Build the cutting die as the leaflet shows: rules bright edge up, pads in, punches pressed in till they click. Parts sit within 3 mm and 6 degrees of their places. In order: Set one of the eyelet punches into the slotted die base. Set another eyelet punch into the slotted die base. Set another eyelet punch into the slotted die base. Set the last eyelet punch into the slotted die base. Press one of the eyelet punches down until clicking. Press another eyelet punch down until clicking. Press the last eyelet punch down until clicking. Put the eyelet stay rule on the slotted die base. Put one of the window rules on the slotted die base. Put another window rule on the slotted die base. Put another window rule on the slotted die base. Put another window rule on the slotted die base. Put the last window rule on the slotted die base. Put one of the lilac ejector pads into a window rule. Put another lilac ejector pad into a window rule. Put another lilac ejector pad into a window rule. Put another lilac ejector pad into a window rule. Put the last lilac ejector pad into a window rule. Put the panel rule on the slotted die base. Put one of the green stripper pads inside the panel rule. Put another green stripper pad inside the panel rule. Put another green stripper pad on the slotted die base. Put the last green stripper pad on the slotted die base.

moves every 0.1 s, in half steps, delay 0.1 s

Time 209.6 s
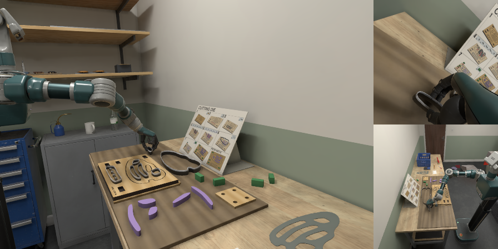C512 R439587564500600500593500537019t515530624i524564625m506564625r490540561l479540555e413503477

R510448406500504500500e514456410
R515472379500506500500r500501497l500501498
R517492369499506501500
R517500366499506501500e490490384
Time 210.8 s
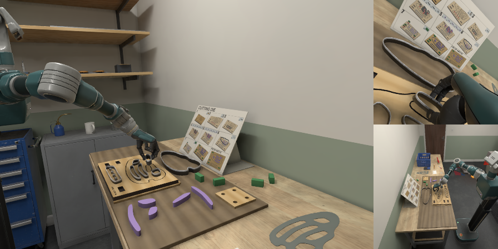C512 R449583497500600500596500527019t515530624i524564625m506564625r490542556l478542551e404497419

hold
hold
hold
hold
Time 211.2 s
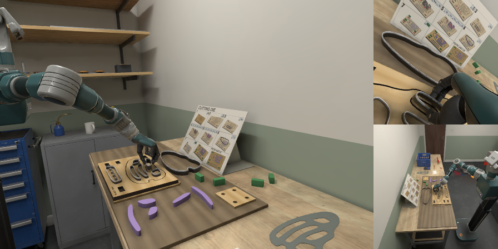C512 R449585496500600500596500527019t515530624i524564625m506564625r490542556l478542551e404497419

hold
R494500500500496500500
R492504500501492499500t500522492i498490497r500501500
R494508500
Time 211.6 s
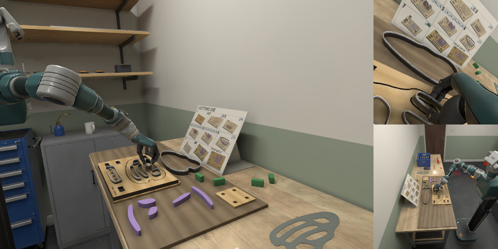C512 R449586496500600500595500530019t515530624i524564625m506564625r490542556l478542551e404498418

R497508500
R499508501
R496508501
R496508501
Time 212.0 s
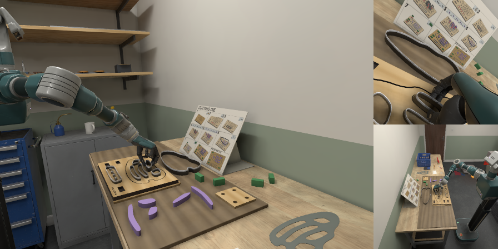C512 R449588496500600500595500531019t514530624i523564625m506564625r490543556l478542551e404498418

R497508500
R497506500
R496504501
hold
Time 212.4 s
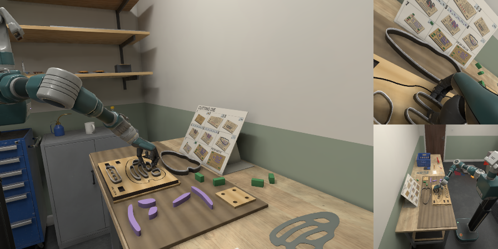C512 R449590496500600500595500530019t514530624i523564625m506564625r490543556l478542551e404500419

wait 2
R499498501t501513496i499494498m500492497
Rt500502500i500499500m500499500
R499498501t500499500i500501500m500501500
Rt500499500i500502500m500502500
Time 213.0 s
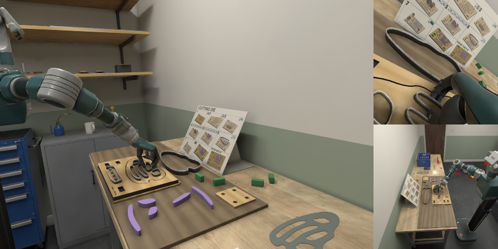C512 R449590496500600500595500531021t514529624i523564625m506564626r490543556l478542551e404500419

Rt500499500i500502500m500502500
Rt500499500i500502500m500502500
R497496500t500498500i500501500
R497480500i500499500
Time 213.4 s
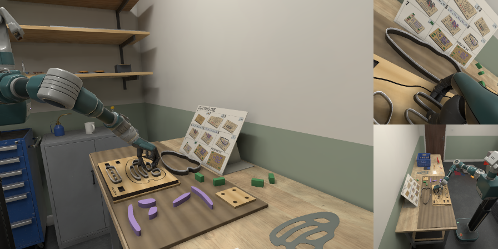C512 R449590496500600500595500531025t514528624i523567625m506567626r490543556l478542551e404499419

R497460500t500497500i500499500
R497446503i501500500m500501500r500499502l500499501
R497444503i500502500r500499504l500498504e492472488
R496462501i500502500l500499503
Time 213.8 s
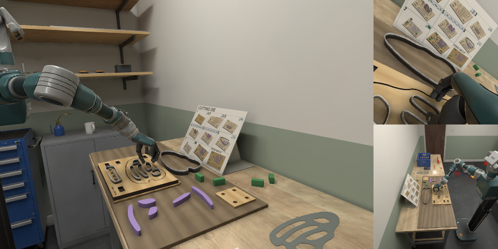C512 R449581496501600501595499531028t514525624i524567625m506568626r490542557l478541551e403495416

R497486500r500499506l501499505
Rm500500499
Rr500499505l500500503
Rt501500500r500500502l500500502
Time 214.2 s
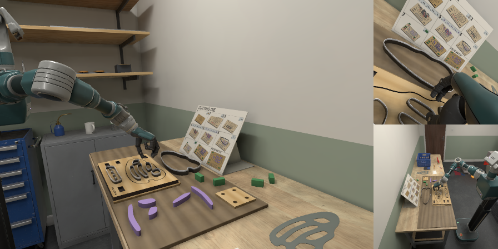C512 R449578496500600500595499531029t514525624i523568625m506569625r490541564l479540557e403494416

Rr500500502l500500502 B500497500
B500491500
B500483500
B500476500
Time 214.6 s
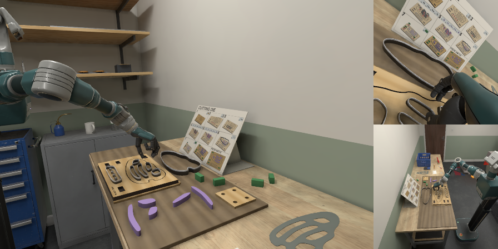C512 R450578495501600500595499531029t515525624i523568625m506569625r490540566l478540559e404494413

Rl501499501 B500470500
B500466501
B500461501
B500457501
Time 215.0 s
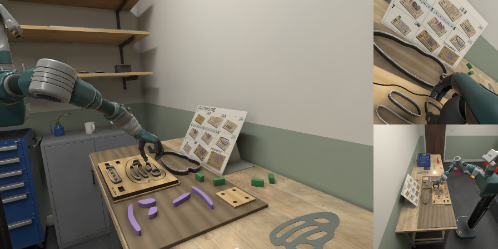C512 R455578484500600500595500531029t515525624i523568625m506569625r490540566l479539560e409494404

B500454500
B500452500
B500450501
B500450501
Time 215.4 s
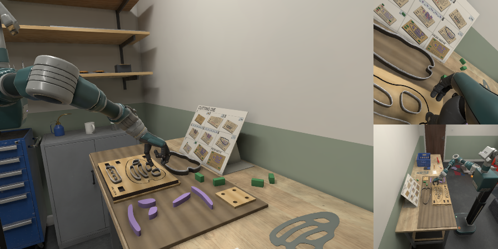C512 R466578465500600500595500531029t515525624i523568625m506569625r490540566l479539560e421494383

B500451501
B500453500
B501455501
B501458501
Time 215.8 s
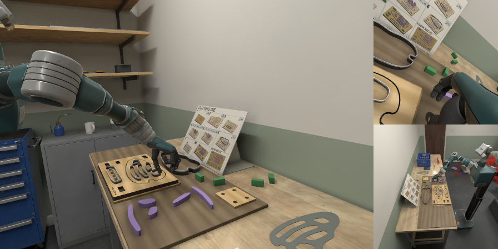C512 R476578448500600500595500531029t515525624i523568625m506569625r490540566l479539560e431494365

B500462501
B500467500
B500473500
B500479500
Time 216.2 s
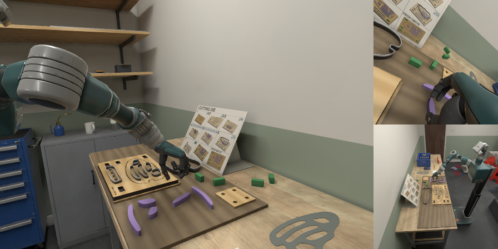C512 R483578434500600500595500531029t515525624i523568625m506569625r490540566l479539560e438494352

B500486500
B500493500
hold
hold
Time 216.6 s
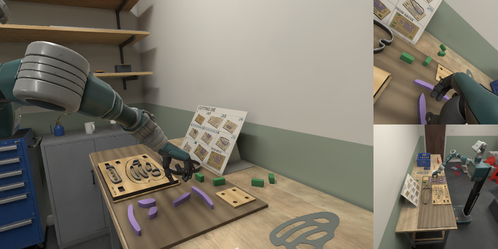C512 R486578430500600500595500531029t515525624i523568625m506569625r490540566l479539560e440494349

hold
hold
hold
R523498501500498500500
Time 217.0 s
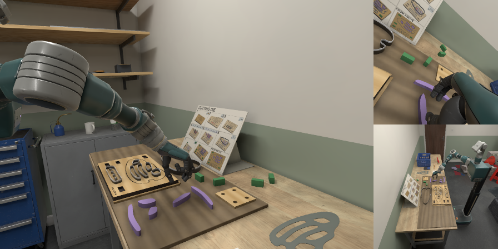C512 R485578430500600500595499531029t515525624i523568625m506569625r490540566l479539560e439494349

R549498506500494500500
R576500508500492500500
R586506507500492500500
R572526504500494500500e521504543
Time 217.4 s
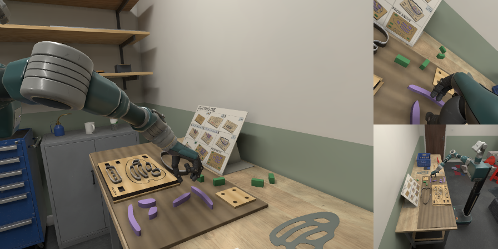C512 R495578431500600500594500535029t515525624i523568625m506569625r490540566l479539560e441494352

R547550503500494500500
R520554501
R503544500
R496524501
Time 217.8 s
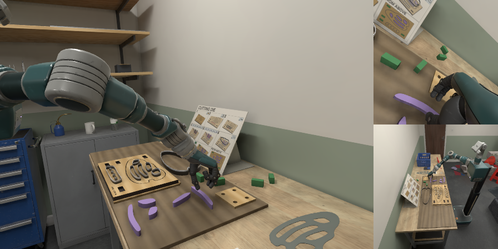C512 R507588431499600500592501539029t515525624i523568625m506569625r490540566l479539560e445498361

hold
hold
hold
R496508501i500501500m500501500
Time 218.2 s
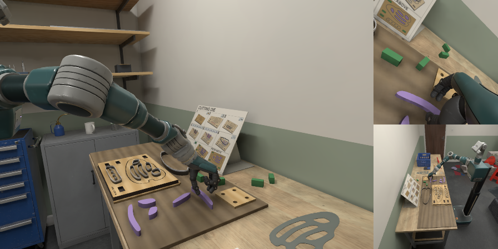C512 R507590431500600500592500538029t515525624i523568625m506569625r490540566l479539560e446499361

R494516503t500502500i500499500m500498500
R496516504500502497500t500504500i500496500m500496500
R497512503t500504500
R496508501500500500500t500504500i500496500m500496500
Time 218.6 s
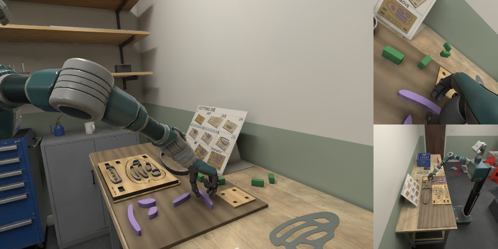C512 R507593432500600500593499538024t515527624i523566625m506566625r490540566l479539560e446501362

Rt500504500i500496500m500496500
Ri500496500m500496500
Rt500504500i500496500m500496500
Rt500504500i500496500m500496500
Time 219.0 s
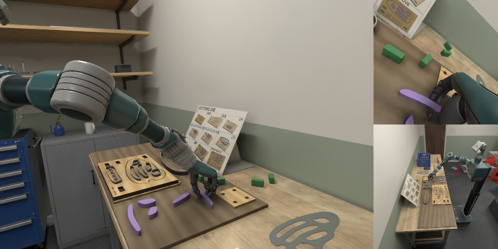C512 R507594432500600500593500538015t515531624i523561625m506561625r490540566l479539560e446501362

Rt500504500i500496500m500496500
Rt500499500i500498500m500501500
Rt500506498i500498499m500498499r500500499l500500499
Rt501513496i499496498m500495497r500500497l500500497
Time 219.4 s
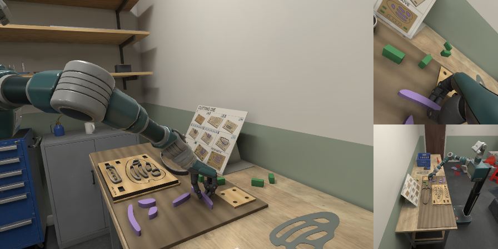C512 R507594432500600500593500538012t515533624i524559625m506560625r490540566l479539560e446501362

Rt501518494i499493497m499492496l501500497
R497492500t501516495r500500497
R497466500i499492498m499492497r500500497l501501497
R494436503500496500500m500492497
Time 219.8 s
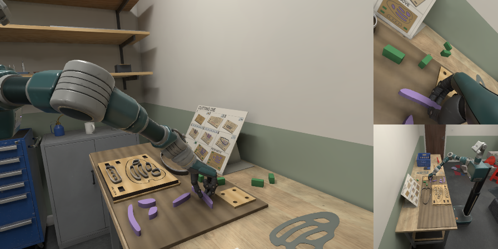C512 R506593432500600500593500538008t515535624i524559625m506559625r490540563l479539557e446501362

R481424512500482500500i498492497r500500497l500500498
R465430522500462500500r500500497l500500498
R454456530500446500500
R448482535499438501500r500501497l500501498
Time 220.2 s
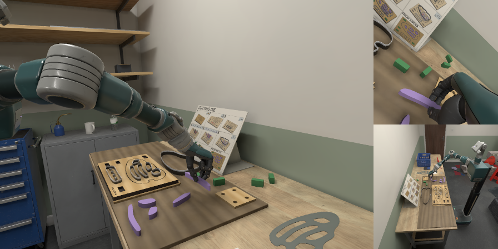C512 R501578436501600500580499559008t515535624i523558625m506559625r490540559l479540553e443493356

R445498538499434501500
R446500539500434500500
R445500538501434501500r499501499l500501499
R442500538501432501500
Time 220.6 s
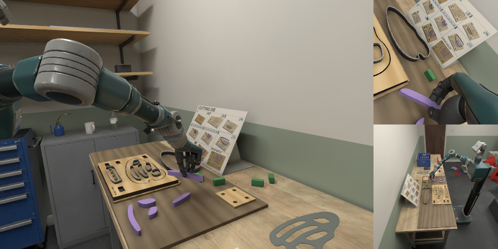C512 R490578443500600500544500590008t515535624i523558625m506559625r490541557l479541552e443494356

R444500536501432501500
R444500536500434500500r500502499l500501499
R444498536500434500500
R444500539499432501500e514526539
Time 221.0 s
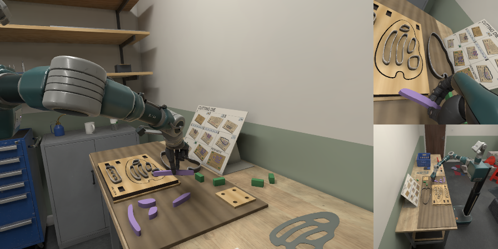C512 R479578451501600500497500600008t515535624i523558625m506559625r490543556l478542551e445500359

R445500538499432501500e517522547
R445500538501434501500e517518550
R445500535501434501500
R445498535500434500500
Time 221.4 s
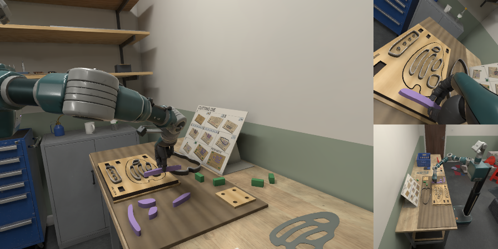C512 R467578458500600500450500586008t515535624i523558625m506559625r490543556l478542550e448504369

R444498536500434500500
R445498538500434500500e513510573
R445498538499434501500e512504580
R446500536497434500500e507504581
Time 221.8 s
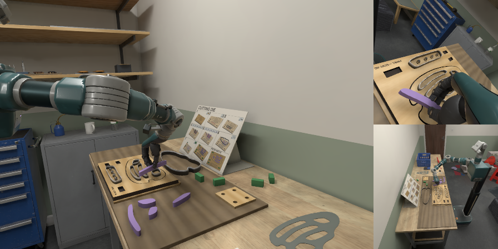C512 R456578466500600500415499552008t515535624i523558625m506559625r490543556l478542550e451506384

R446500536499436499500e503510579
R446498536500436500500e499506578
R445500535499434501500e495506582
R446500536499434501500e490502583
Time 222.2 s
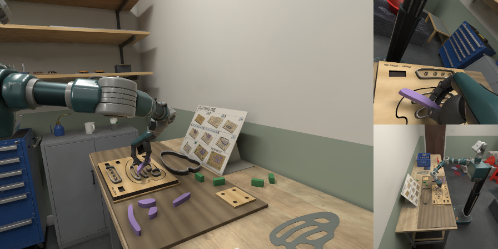C512 R445578473500600500400500506008t515535624i523558625m506559625r490543556l478542550e451507401

R446502536500438500500e487502583
R454506532499446499500
R465518522499460499500
R478530512500476500500
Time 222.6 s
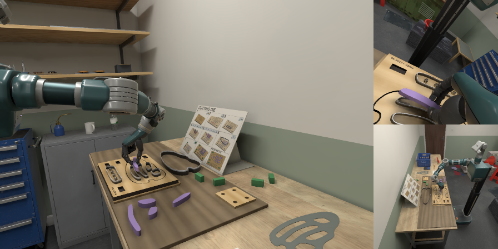C512 R436580480500600500406500467008t515535624i523558625m506559625r490543556l478542550e448508415

R489522505500488500500
hold
hold
hold
R499500501500500500500
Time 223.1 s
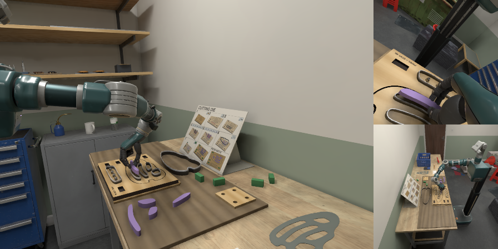C512 R435583481500600500407500462008t515535624i523558625m506559625r490543556l478542550e447510418

R499502501501498501500
R499506501501496501500
R497508500
R497510500
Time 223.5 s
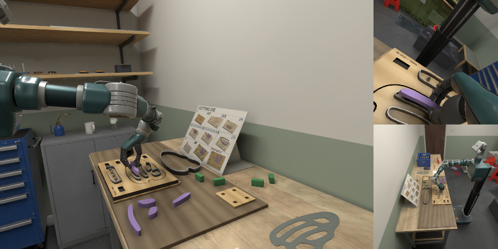C512 R435584481499600500408499460008t515535624i523558625m506559625r490543556l478542550e447511418

R497508500
R497508500
R497506500
R499506501
